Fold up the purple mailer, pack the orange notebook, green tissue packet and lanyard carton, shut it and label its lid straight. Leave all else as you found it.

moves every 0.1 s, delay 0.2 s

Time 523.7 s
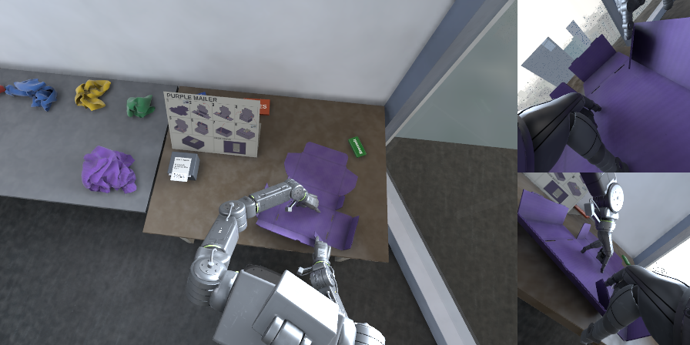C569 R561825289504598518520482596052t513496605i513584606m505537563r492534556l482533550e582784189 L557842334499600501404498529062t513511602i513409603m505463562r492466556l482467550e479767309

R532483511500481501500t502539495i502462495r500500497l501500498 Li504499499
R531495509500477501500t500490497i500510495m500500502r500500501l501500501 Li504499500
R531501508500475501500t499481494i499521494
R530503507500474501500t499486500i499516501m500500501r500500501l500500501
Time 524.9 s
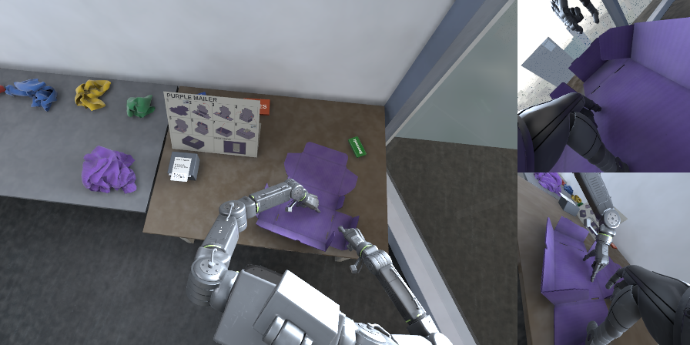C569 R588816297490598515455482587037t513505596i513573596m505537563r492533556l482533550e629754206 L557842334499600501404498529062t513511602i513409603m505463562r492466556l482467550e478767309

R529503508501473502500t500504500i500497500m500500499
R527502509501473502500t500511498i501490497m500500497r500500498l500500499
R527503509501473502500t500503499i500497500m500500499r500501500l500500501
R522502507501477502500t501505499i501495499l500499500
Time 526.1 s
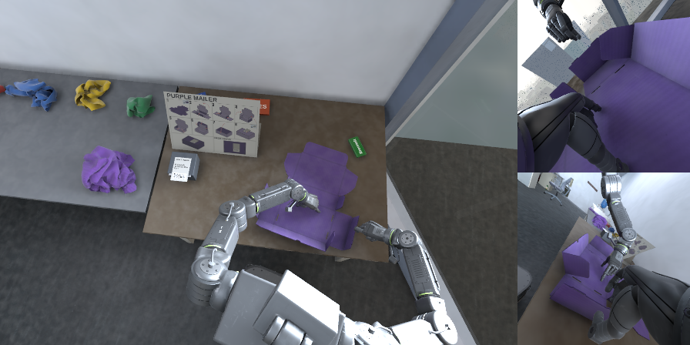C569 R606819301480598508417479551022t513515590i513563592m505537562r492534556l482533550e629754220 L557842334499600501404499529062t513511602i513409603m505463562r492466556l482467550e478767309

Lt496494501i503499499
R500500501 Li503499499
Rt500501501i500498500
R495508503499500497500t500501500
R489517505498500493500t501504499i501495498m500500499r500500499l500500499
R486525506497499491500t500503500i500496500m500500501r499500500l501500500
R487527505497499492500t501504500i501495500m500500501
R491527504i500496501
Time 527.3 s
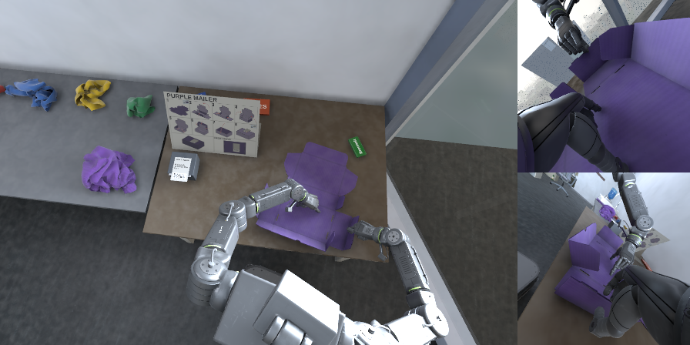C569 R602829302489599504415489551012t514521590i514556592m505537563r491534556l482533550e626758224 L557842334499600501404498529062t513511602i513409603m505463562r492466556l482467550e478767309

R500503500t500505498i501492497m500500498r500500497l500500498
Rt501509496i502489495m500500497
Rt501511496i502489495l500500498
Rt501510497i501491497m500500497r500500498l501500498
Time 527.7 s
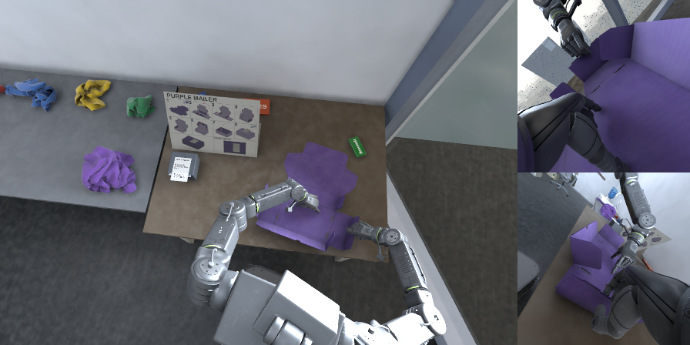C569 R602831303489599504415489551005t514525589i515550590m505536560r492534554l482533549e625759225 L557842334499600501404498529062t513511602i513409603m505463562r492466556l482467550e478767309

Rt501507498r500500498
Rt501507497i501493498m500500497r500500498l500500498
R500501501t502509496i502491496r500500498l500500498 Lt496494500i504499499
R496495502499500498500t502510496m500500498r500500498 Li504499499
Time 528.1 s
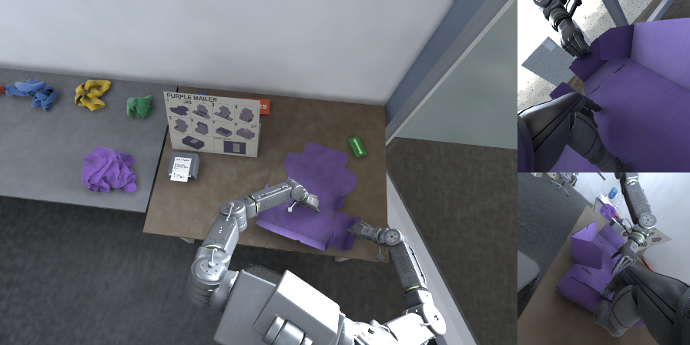C569 R601831302489599504415489551000t515531588i516545588m505536556r492534552l483533547e625759225 L557842334499600501404498529062t513511602i513409603m505463562r492466556l482467550e478767309

R492487504498500495500i502490496m500501498r500500498l500500498 Lt496494501i504499499
R485477506497500492500t502511495i502490495r500501498l500501498
R479470509496501490500t502512494i502489494
R471468511496501488500
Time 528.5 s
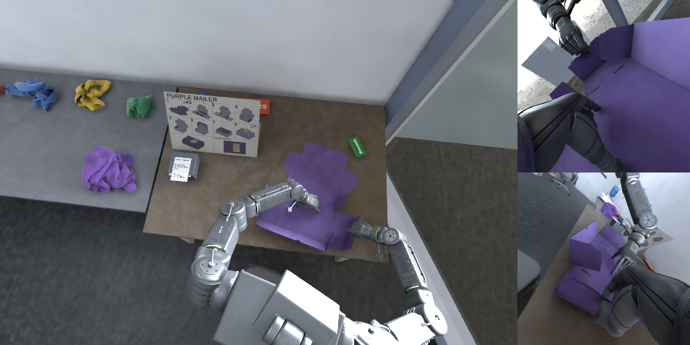C569 R600829303492600503414492551000t515531589i516544590m505537554r492534549l482533544e626759225 L557842334499600501404498529062t513511602i513409603m505463562r492466556l482467550e478767309

R465469514496501487500t502513493i503488492r499501499l500501499 Lt495493501
R459473516496500487500
R455479517495500487500
R453486518495500487500e486502539 Lt495494501
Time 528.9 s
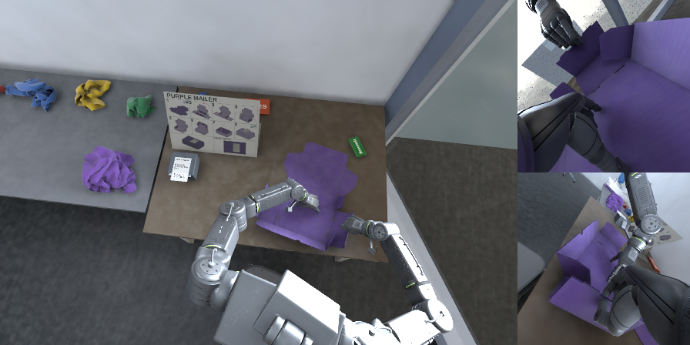C569 R592820306505600499414505551000t514532590i516544591m505537553r492535548l482534543e628755228 L557842334499600501404498529062t513511602i513409603m505463562r492466556l482467550e478767309

R452493519495501487500i503487490r500501499
R455498517496500489500
R462502515497500491500
R484502507499500496500
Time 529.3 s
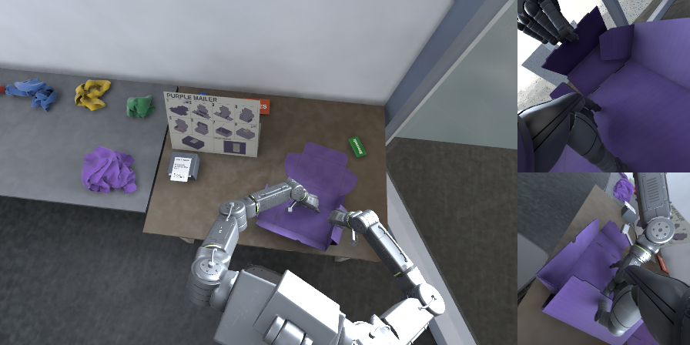C569 R580816310517598494416518550000t514532590i516545592m505537553r491536547l482535543e625755239 L557842334499600501404498529062t513511602i513409603m505463562r492466556l482467550e478767309

R509501497501500501500
R531498489502500506500 Lt495495500
R543498485503500509500t503512494i504485488
R548502483504500510500 Lt495495500i504499499
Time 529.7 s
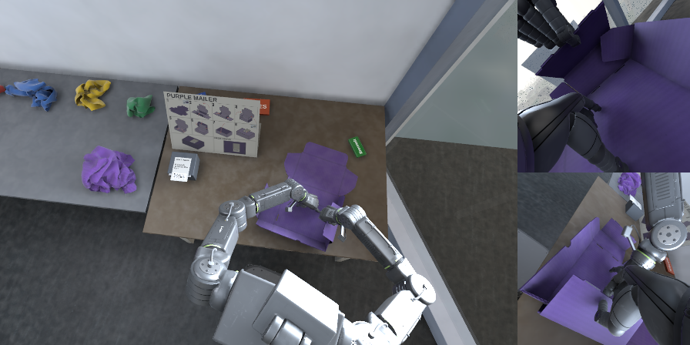C569 R573816313524597491417525550000t514532589i516545593m505537553r491536547l482535542e620756245 L557842334499600501404498529062t513511602i513409603m505463562r492466556l482467550e478767309

R547509484504501511500t503510495i503487490 Lt495494501
R536511488504501509500t501505498i501495497
R523508493t500500499i500501501
Rt500499500i500502501
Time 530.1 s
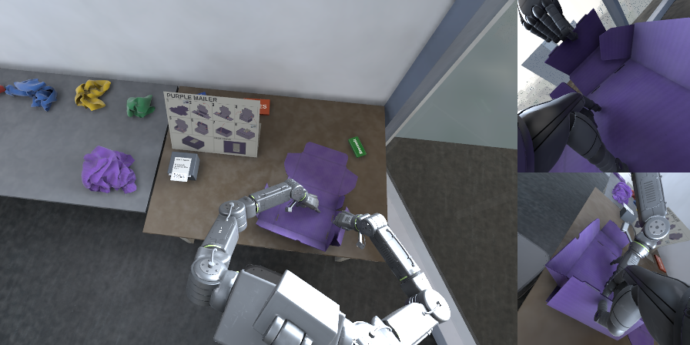C569 R587816308513599495415514551000t514532590i516544592m505537553r491536547l482535542e627754234 L557842334499600501404498529062t513511602i513409603m505463562r492466556l482467550e478767309

Rt500498500i500503501
Rt500497500i500503500
Rt499495500i499505500
R500501500t500495500i499508499m500499504r500500501l500499503
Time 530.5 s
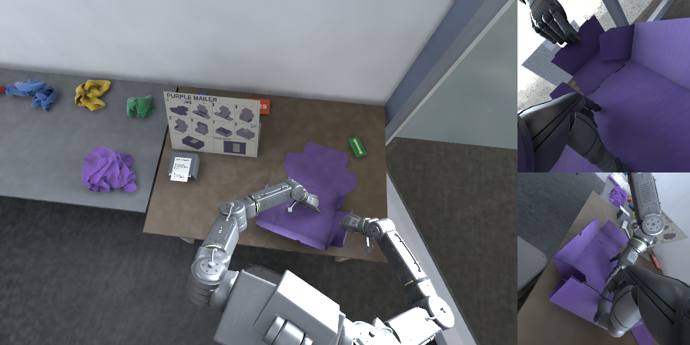C569 R591818306510599497415510551000t514530590i516546593m505537553r491536547l482535542e628753230 L557842334499600501404498529062t513511602i513409603m505463562r492466556l482467550e478767309

Rt501497500i499506499m500500505r500498505l501498503
Rt501499501m500500505r500499504l500499505
R500500501t500498501i499502500m500500505r500499506l500499503 L497510498
R498492501500500501500t499495501i499505500m500500504 L496495497500498501500
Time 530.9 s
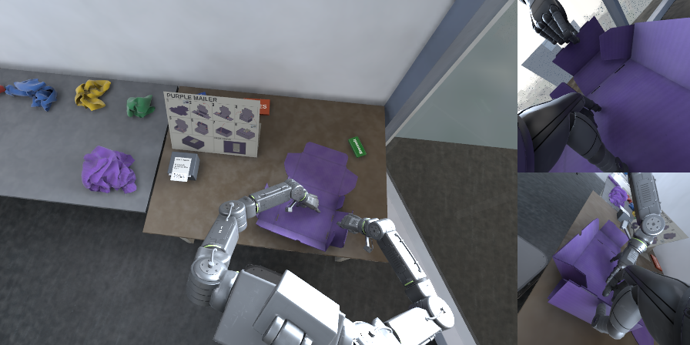C569 R591818306510599497415510551007t514525590i515553592m505537557r492535550l482533545e628753230 L557842334499600501404498529062t513511602i513409603m505463562r492466556l482467550e478767309

R495481503500500502500t500498500i500502500m500500503r500499503l500500501 L494475495499495500500e474493511
R489472505501500503500t499494501i499506500l501500501 L494453494499492499500
R481468507501500504500t500495500i500501500r500500501l501500501 L492434493500489499500t501502500i500499499
R469471511502500504500t499493500i499506500r500500501l501500501 L488429491500488498500t504505501i497500500
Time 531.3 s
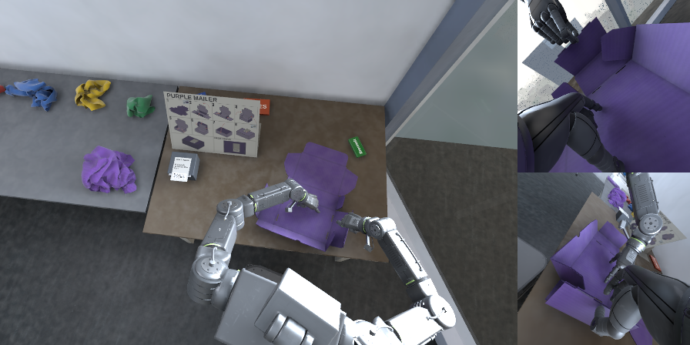C569 R591815307508600497415509552012t514522591i514557592m505537562r492534554l482533548e629753230 L556839334498600501403498526057t508506603i516410604m505463562r492466556l482467550e476767310

R459475517502499505500t500496500i500501500l500500501 L485433489500486498500t504502501i497503501
R452479523502499505500t499495500i499506500l500500501e487505530 L478449487500483498500t503502501i498500500
R450481525502500505500t499492501i499510502l500500501 L470466483500480497500t501499500i499501500
R461486519t499487508i499515509 L461484478500477497500t501500500
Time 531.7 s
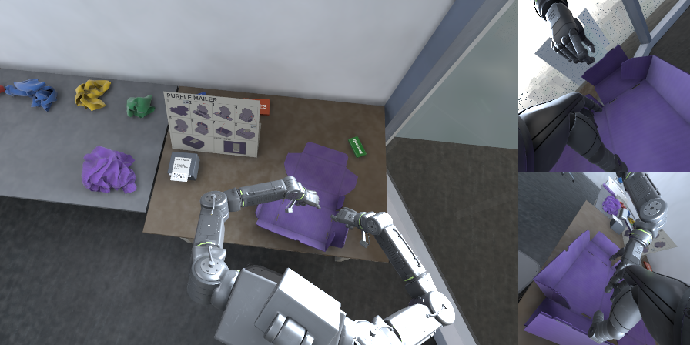C569 R582806311504600499414504551021t513515591i514562592m505537562r492534555l482533549e629752233 L553818332500600501401500513059t512509603i513412604m505463562r492466556l482467550e462762316

R475491511501500502500t500486512i500517513 L455495474501475496500t501498500
Rt501483510i500514509 L452501471502474496500t500499501
Rt501487505i501508503 L451504470502474496500t500499501i500501501
Rt500493501i500505499 L451505471502474496500
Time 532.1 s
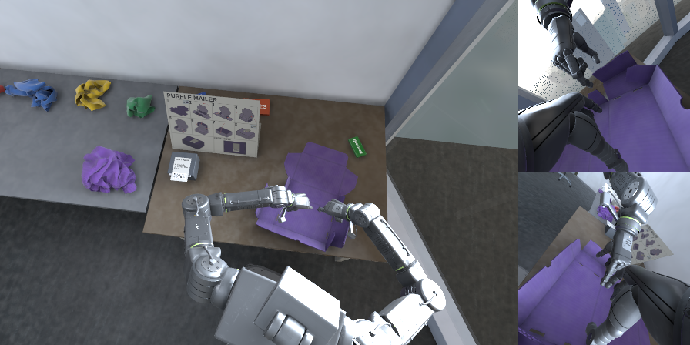C569 R570802317500600500414500551046t513501601i512582604m505537562r492534556l482533550e625753241 L542813326502600502401503489058t513509603i513413604m505463562r492466556l482467550e447761313

Rt499497499 L451506471502474496500t500499501i500502501
L451507471502474496500
Rt500499500i500501500 L451507471502474496500t500498500
Rt500499500 L451507471502474496500t500495501i500505501m500500499l500500499
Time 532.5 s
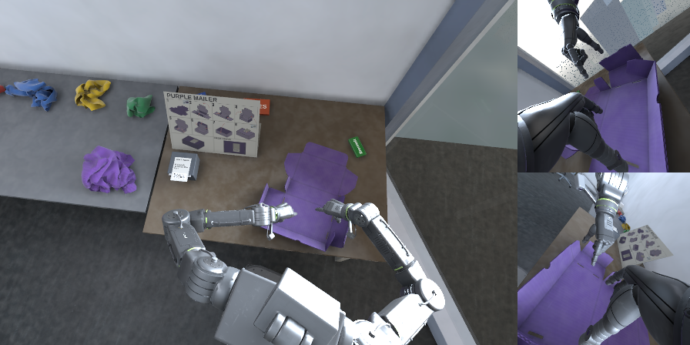C569 R570802318500600500414500551059t513491603i513588604m505537562r492534556l482533550e624753242 L527815317506600505408507462056t513508604i513415605m505463562r492466556l482467550e430764301

L451506472502474496500t500501500i500501500m500501500l500499500
L451506472502473497500t500500501i500501500m500501500l500499500
L451506472503473497500t500492502i500508502m500500499r500500498l500500499e469488456
L452507471503474497500t500499500i499500500m500499500r500499500l500501500
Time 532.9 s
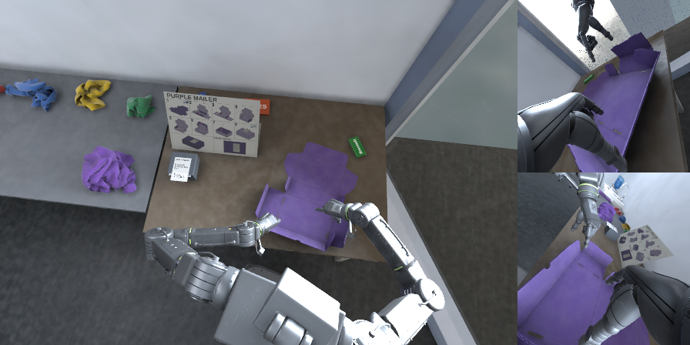C569 R570802318500600500414500551061t513489603i513589604m505537562r492534556l482533550e624753242 L512817309509599509422512438052t513505605i513417606m505464562r492466556l482467550e417764286

L452507472503474496500t500495501i500506501m500499500r500500499
L463505478502480497500t500488502i501513501m500500498r500500498l500500498
L477503486t500477502i501522500l501500498
Lt500480501i501516499m500500497r500500498l501500498
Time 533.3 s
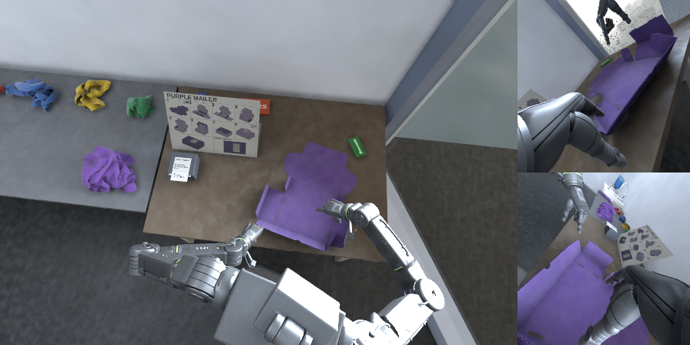C569 R570802318500600500414500551061t512489603i513589604m505537562r492534556l482533550e624753242 L497819301509599514443517419044t513501606i513425607m505463562r492466555l482468550e407760272

Li500508498m500500497r500500498l501499498
Li500500498r500500498l500500498
Li500497499m500500497r500500498l500500498
Lr500500498l500500498
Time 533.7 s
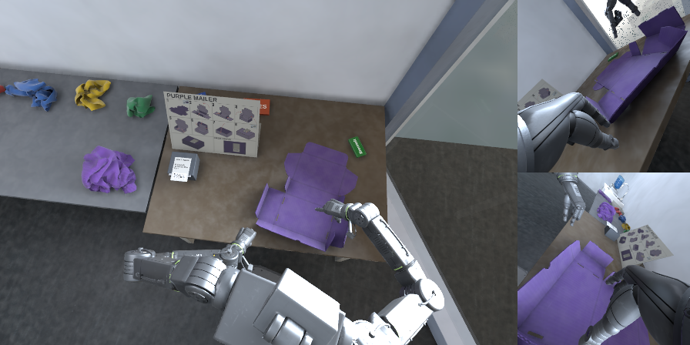C569 R570802318500600500414500551061t512489603i513589604m505537562r492534556l482533550e624753242 L493819299509598515449518416011t513479607i514448608m505463558r492466552l483467547e405757268

Lt500525498i499470499m500500502r500500502l500500501
Ll500499504
R499499497 L500500498t500521497m500500505l500500505
R498499497 Lm500500504r500500502l500500502
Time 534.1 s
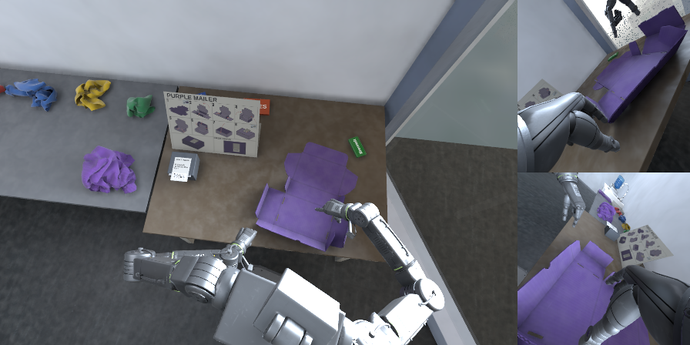C569 R570802318500600500414500551061t512489603i513589604m505537562r492534556l482533550e624753242 L493819299509598515449518416020t513483608i513438608m505463556r492466550l482467545e405758268

Lr500500502l500500501
Ll500500501
Lr500500502
hold
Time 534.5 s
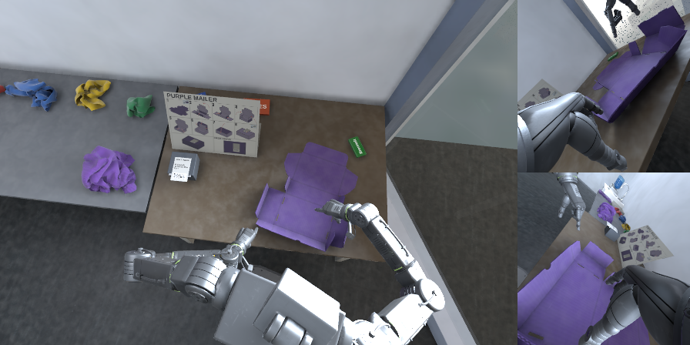C569 R569802317500600500414500551061t512489603i513589604m505537562r492534556l482533550e624753242 L493819298509598515449518416051t513504605i513417606m505464562r492466554l482467549e405758268

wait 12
Ri501500500m500500503
Ri502500500m499503517r500497508l500500502
Ri504500500m498521536r499505529l501500520
Ri504501500m498541538r497531545l498517538
Rm499548524r498554536l493547535
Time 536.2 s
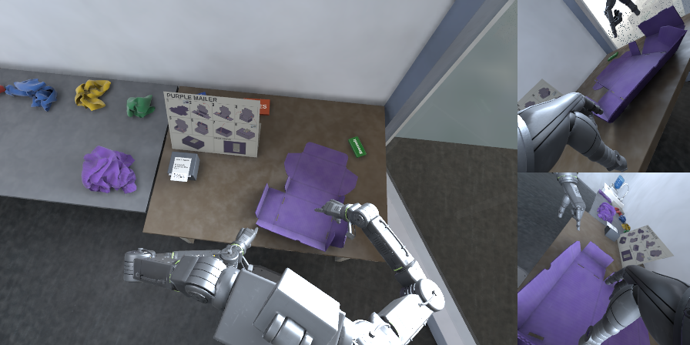C569 R569802317500600500414500551061t512489603i514589604m505537574r492531561l482532552e624753242 L493819298509598515449518416052t513504605i513417606m505464562r492466556l482467550e405758268

Rm500528507l493550517
Rm500516500r500529501l497537497
Rm500507499r500512498l501513495
Rl500507496
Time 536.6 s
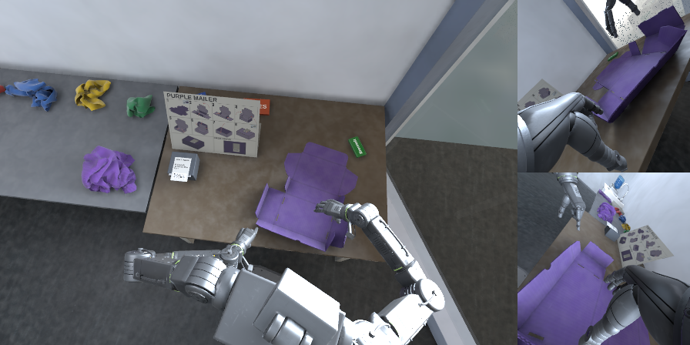C569 R569802317500600500414500551081t512489603i517590604m503583606r489582604l476578591e624753242 L493819298509598515449518416052t513504605i513417606m505464562r492466556l482467550e405758268

R496504500
R485519505500498501500
R474535509500497501500
R467546512500496501500l500502499
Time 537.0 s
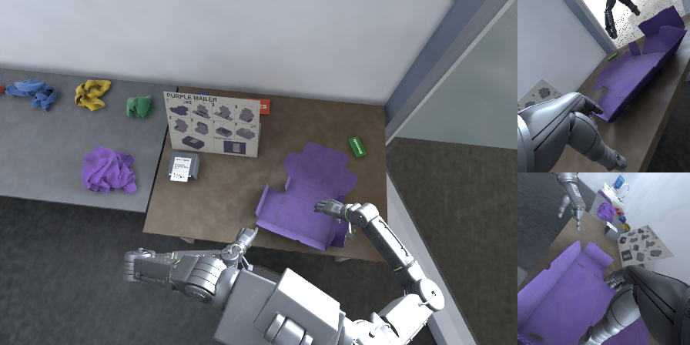C569 R569803317500600500414500551081t512489603i517590604m503589605r489590602l477586587e624753242 L493819298509598515449518416052t513504605i513417606m505464562r492466556l482467550e405758268

R468550511501496500500
R476552508
R484552504 L500500499
R492552502
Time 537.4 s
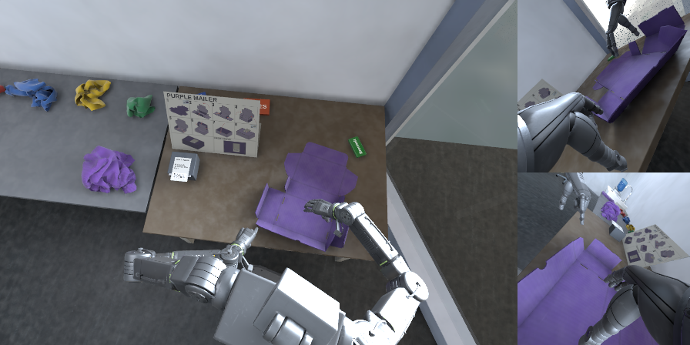C569 R560816321499600500412499548081t512489603i517590604m503589605r489590602l476588586e617760247 L493820298509598515449517416052t513504605i513417606m505464562r492466556l482467550e405758268

R497550500 L500500499
R499545499
R500537499
R500528499
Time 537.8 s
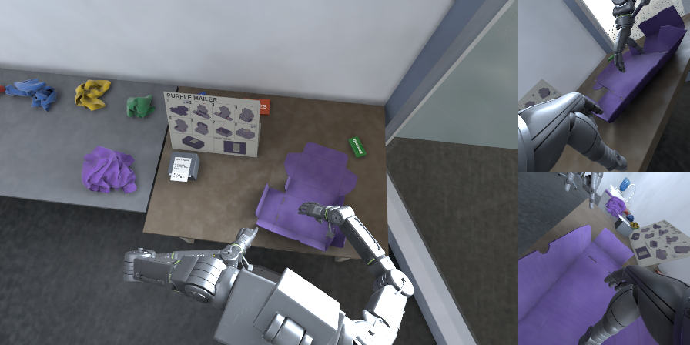C569 R557832322499600500412499547081t512489603i517590604m503589605r489590602l476588586e609766249 L493820298509598515449518416052t513504605i513417606m505464562r492466556l482467550e405758268

R500521499 L500503499
R500516499 L501515501
R500514498 L501528503
L502541505
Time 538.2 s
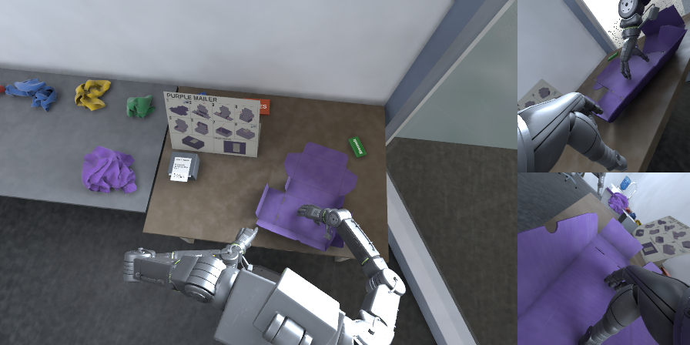C569 R557841322499600501412499547081t512489603i517590604m504589604r489590602l476588586e604770250 L493820299509598515449518416052t513504605i513417606m505464562r492466556l482467550e405758268

R501513498m500501502 L502547508
L503547512
Rt501502501 L505538516e516519501
Rt501503501m500502503 L508521523e513513510
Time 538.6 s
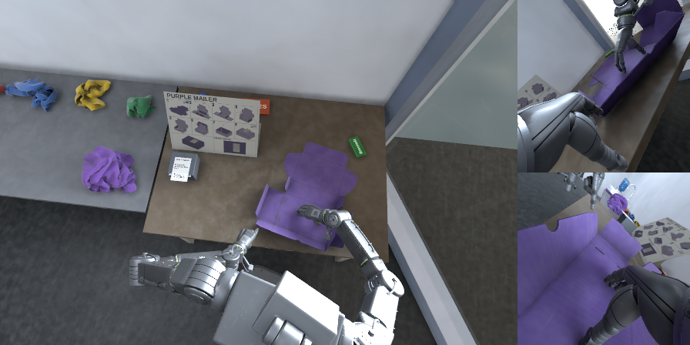C569 R556841322498600503412497547081t512488602i517590604m504588604r489590602l476588586e603770249 L493832300509598515449518416052t513504605i513417606m505464562r492466556l482467550e408762265

L511503528e510508517
Rt501503501m499503503 L514489530e508503520
Rt501503501 L517481528e507502521
Rt501504501 L521477525
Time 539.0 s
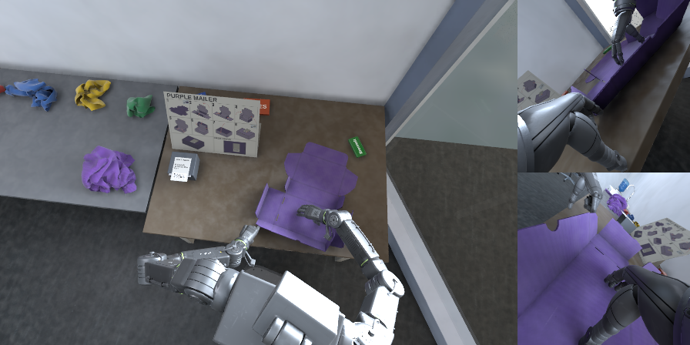C569 R557841322498600503412497547081t512488603i517590604m504589604r489590602l476588586e604770249 L495839305509598515449518416052t513504605i513417606m505464562r492466556l482467550e412767267

Rm499503502 L525477520i500500499
Rt502504501 L530479515
L535482508
Rm499503502 L538486498i500497499
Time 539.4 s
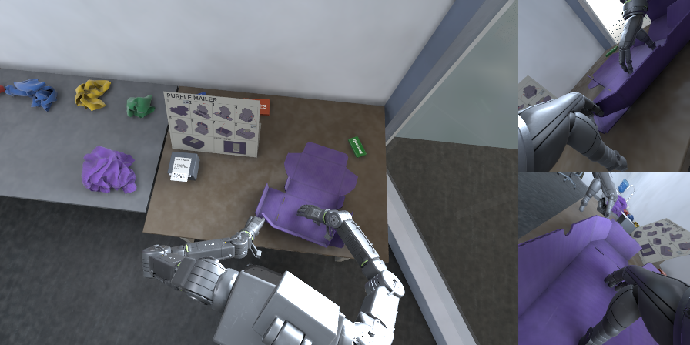C569 R557841322498600503412496547081t512488603i517590604m504589605r489590602l476588586e604770249 L502832313509598515449518416050t513504605i513420606m505464562r492466556l482467550e415768273

Rt502505501 L539489488i500497499
L537495479
Rt502506501m498503501 L534500473i501498500
Rm498503501 L528506467i501498500e523518482
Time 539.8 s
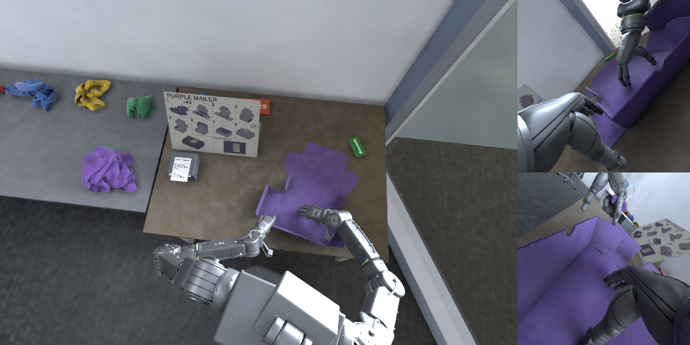C569 R557841322497600503412496547081t513489603i517590604m504590606r489590602l476588586e604770249 L513828312509598515449518416052t513504605i512417605m505464562r492466556l482467550e423774274

Rt502506501 L521510466
Rt502505501 L514513467
Rt502504501 L508513473i501501501
L503510483i501502501
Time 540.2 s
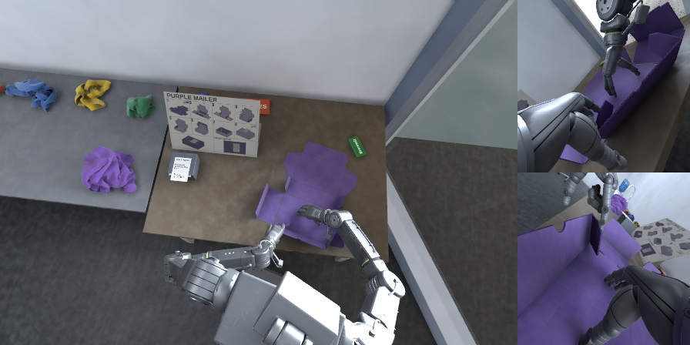C569 R557841322498600503412497547081t513490603i517590604m504591605r489590602l476588586e604770249 L521829302509598516449518416053t513504605i512414604m505464562r492466556l482467550e430780269

Rm497502501 L502503495i501503501
Rt502504501 L504494511i501503501
Rm497502501 L507486525t500498500i500502501
L509483535t500492501i500509502r500500499l500500499
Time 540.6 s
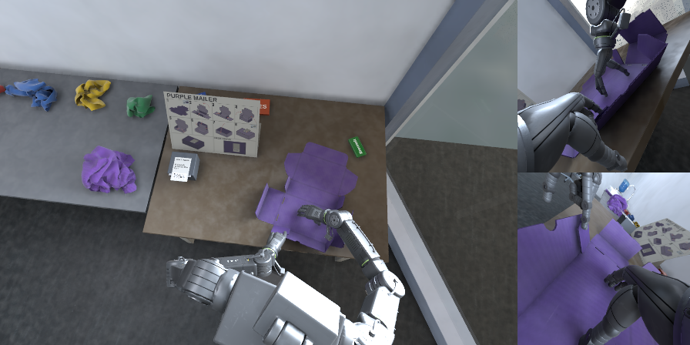C569 R557841322498600503412497547081t512489603i517590604m504590605r489590602l476588586e604770249 L523832296509598516449518416052t513504605i513415605m505464562r492466556l482467550e432782264

L511485540t500490502i500511502m500500498r500500498l500500498
L511489542t500491501i500511501m500500497r500500497e512500527
Rm498501501 L511493540t500492500i500508500l501500498e513499527
L510495537t500494500i500506500m500500497r500500498l501500498
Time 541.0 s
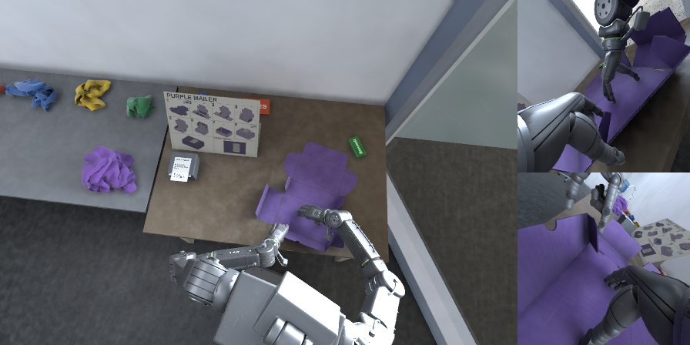C569 R557841322498600503412497547081t512489603i517590604m503590605r489590602l476588586e604770249 L526827306509598515449518416040t513497606i513425607m505463561r492466554l482467549e434782269

L507495530t500492500i500506500r500500498
L503490521t500493500i501506500m500500497r500500498l500500498
L498480513t500492499i501505499
L492463509t500492499i501504499r500499498l500500498
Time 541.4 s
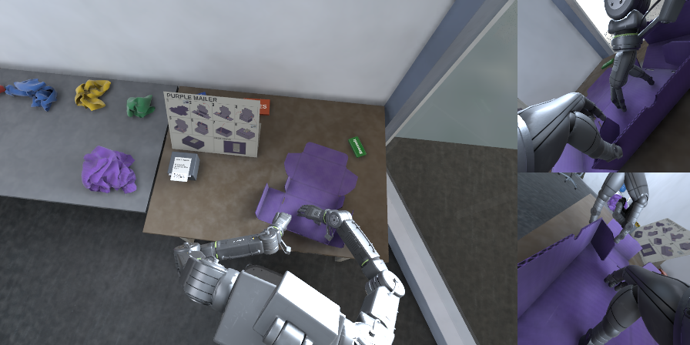C569 R557841322498600503412497547081t512489603i517590604m503590605r489590602l476588586e604770249 L529825316509598515449518416030t514490606i513433607m505463558r492467552l483467547e438782276

L489454507t500492499i500504499m500499498l500499499
L491464506t500497500i500502500l500499499
L495480503t500498500i500502500r499499499l500499499
Lt499518497i499484494m500501508r499501506l500501505
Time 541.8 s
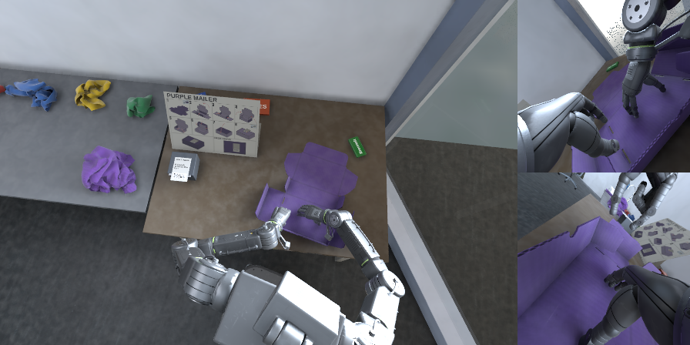C569 R557841322498600503412497547081t513489603i517590604m503590605r489590602l476588586e604770249 L527814319509598515449518416019t514482605i514439606m505463555r492466550l482466545e437780280

Lt499516494i499485493r500501506
Lt499512493i499488493
R500501502500500500500 Lt500500498i500498500
Lt500489499i501511498m500500498r500499498l500500499
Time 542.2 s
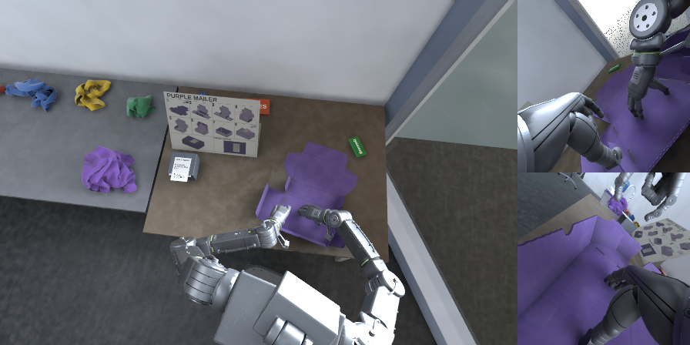C569 R557841322498600503412497547081t513489603i517590604m503590605r489590602l476588586e604770249 L526811319509598515449518416037t513495602i513427601m505464562r492467554l482467549e435779281

Lt501481498i502519496r500500497l501500498
Lt501483497i502517495m500500497
Li501508498m500500497r500500498l501500498
Rm499499500 Lt499511496i498489498m500500502r500500502l500500502
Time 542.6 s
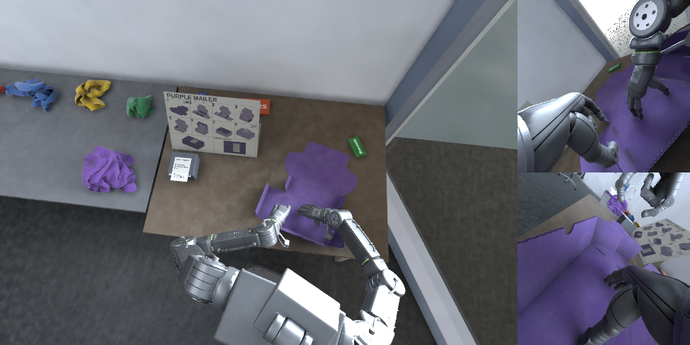C569 R557841323498600503411497546081t515490603i517590604m503591606r489590602l476588586e604770249 L526811320509598515449517416018t513483599i514440597m505464560r492466553l482467548e435779281

R499504498 L499499499t499515495i498484497l500500502
R499509497498501499500t499503500m500498500 L498498500t498517500i498483502
R498512495497501498500 L498497500t499510502i499490504r500500502l500500501
R499512495
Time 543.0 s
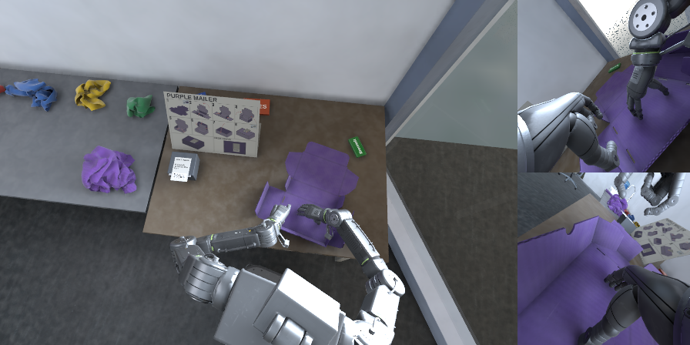C569 R557841323498600503411497546081t514490603i517590604m502591606r489590602l476588586e604770249 L526811319509598515449518416029t513489594i513432594m505464562r492466554l482467549e435779281

Rm501497501
hold
Rm502495502
Rm503495502
hold
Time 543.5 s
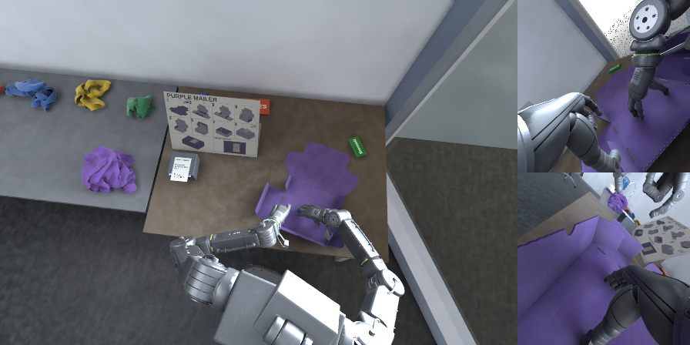C569 R557841323499600502412498547081t512490602i517590604m501592604r489590602l476588586e603770250 L526810319509598515449518416040t512497597i512424598m505464562r492466556l482467550e435779281

Rm504494503
hold
Rm504493503 L500500502
Rt501503501
Rm504492503
hold
Rm505492503
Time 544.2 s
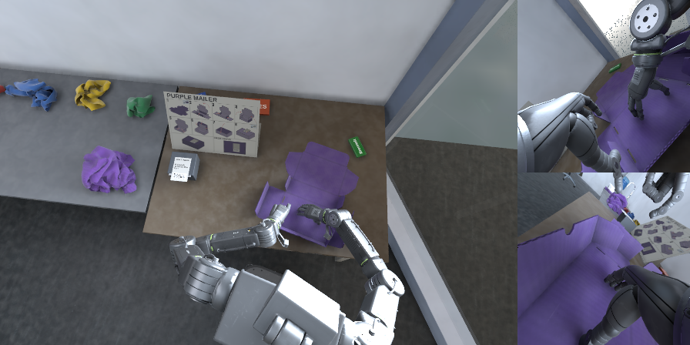C569 R557841323499600502412498548081t513490602i517590604m502592604r489590602l476588586e603770250 L526810320509598515449518416040t512497597i512424598m505464562r492466556l482467550e435779281

Rt501504501m505492503
Rm505491503
hold
hold
Rm505490503
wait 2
Rm505489503 L501500506499505501500t500497500i500503500
L503501514499512502500t501492500i501509500m500500499r500500498l500500499
L504502523499519503500t500498499i500501500m500500501r499500500l501500500
Rm505488503 L505503528499523503500t501493500i501506500m500500499r500500499l500500499
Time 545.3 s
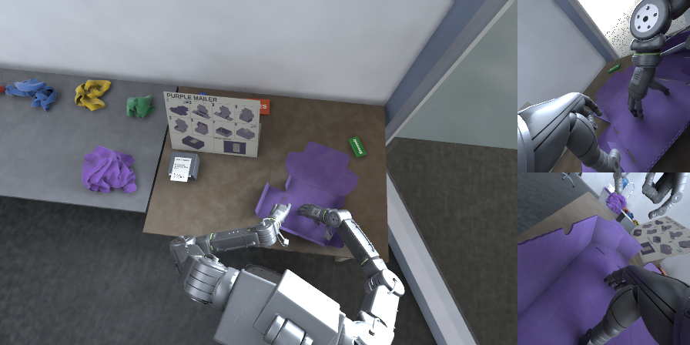C569 R557841323498600503412497548081t513490603i517590604m503591605r489590602l476588586e603770249 L526810320509599515447517417038t512495597i512426598m505464562r492466556l482467550e435779282

Rt500504500 L505502530498525503500t500502497i500498496m500500501r500500501l500500501
L505502531498525503500t500500499i500500499
Rt499504501 L504501531498525503500t500496499i500505499m500500498r500499499l500500499
Rt499505501m505487503 L504501531498525503500t500500496i500502495m500499500r500499500l501500500
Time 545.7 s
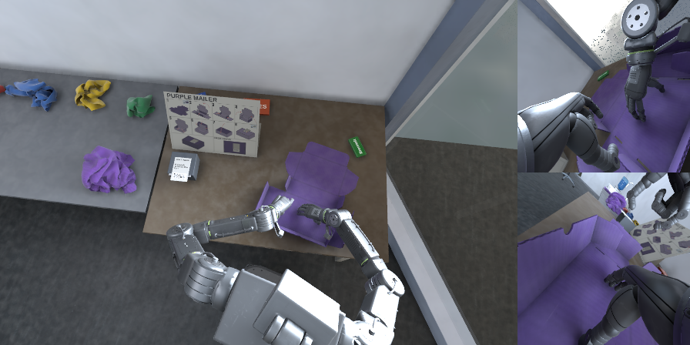C569 R557841323498600503412497548081t513490602i517590604m503591605r489590602l476588586e604770249 L527811328508599511428514431031t513491596i513430597m505464562r492467555l482467550e433773291

L504501531498525502500t500500495i500500494m500500501l501500500
Rm505487503 L505502531498525503500t500501496i500499496r500500501l500500501
L505501531498525503500t500498499
Rm505486503 L505501532499525503500t500493499i500506499m500500499r500500499l500500499
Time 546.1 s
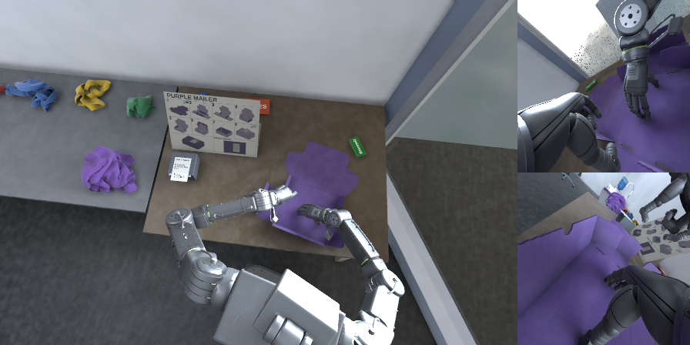C569 R557841323498600503413497548081t513489602i517590604m503591605r489590602l476588586e604770249 L529812338507600507412509453030t513490592i513432592m505463562r492466555l483467550e434765302

L505501532499525503500t500498500i500503500m500500499r500501500l500500499
L506501531499525503500t500496499i500503499
L506501531498525503500t501493498i501507498m500500498r500500498l500500499
Rt499505501m505485502 L506501531498525503500t500499500i500502500m500500501r500499500l500500501
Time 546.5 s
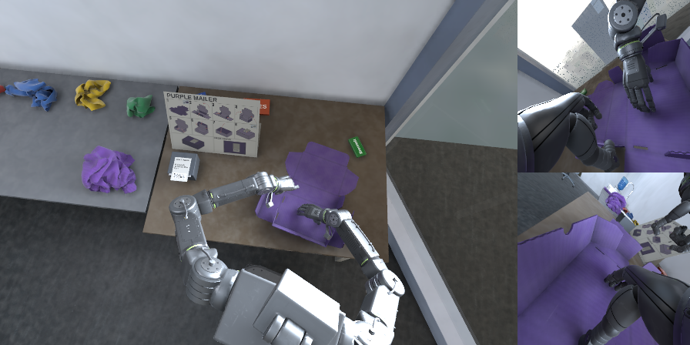C569 R557841323498600503413497548081t513490602i517590604m503591605r489590602l476588586e604770249 L530813347504600504403505478024t513486591i513436591m505464562r492466555l482467549e438758311

L506502530498525503500t501497500i501505500m500500499r500500499l500500499
L507504529499524502500t500502501i499499502m500500501r500500501l500500501
Rt498505501m505485503 L507509526499521502500t500501500i500501500
Rm505484503 L507518523500516501500t501494498i501506498m500500499r500500499l500500499
